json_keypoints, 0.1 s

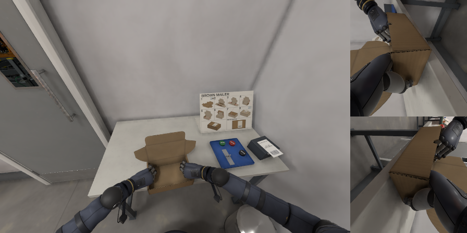R 452 -130 803, 75 -3 -67, -2 100 -6, 5, tips 12 38 125, 20 58 124, 4 59 124, -13 59 121, -28 61 109. L 443 95 813, 74 0 -67, -4 100 -5, 6, tips 12 -42 124, 20 -62 124, 5 -63 124, -12 -62 121, -27 -64 110. Base. Camera 133 -11 1456, 76 -11 -64, -14 -99 0
{"right": {"points": [362.8, -126.9, 883.4, 452.5, -142.4, 804.2, 451.9, -117.4, 802.7], "thumb": [11.9, 38.4, 124.5], "index": [20.3, 57.6, 123.8], "middle": [3.9, 59.3, 124.2], "ring": [-13.0, 59.2, 120.6], "little": [-27.6, 61.0, 109.0]}, "left": {"points": [354.2, 95.5, 893.5, 442.3, 107.9, 812.1, 443.3, 82.3, 813.2], "thumb": [12.1, -41.9, 123.6], "index": [20.4, -62.4, 124.4], "middle": [4.6, -62.9, 123.8], "ring": [-11.9, -62.3, 120.8], "little": [-27.1, -64.3, 109.6]}, "base": [0.0, 0.0, 0.000]}

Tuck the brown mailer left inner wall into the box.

{"right": {"points": [363.4, -127.4, 876.6, 452.9, -140.7, 797.2, 452.5, -120.8, 795.9], "thumb": [16.4, 53.6, 119.4], "index": [20.0, 49.6, 120.8], "middle": [4.0, 58.6, 124.0], "ring": [-13.0, 59.0, 120.6], "little": [-27.4, 60.0, 109.1]}, "left": {"points": [354.7, 93.2, 888.3, 443.1, 101.9, 807.1, 443.8, 81.9, 808.1], "thumb": [15.0, -69.9, 109.6], "index": [20.0, -54.2, 121.8], "middle": [3.8, -59.4, 122.4], "ring": [-11.5, -57.5, 119.3]}}
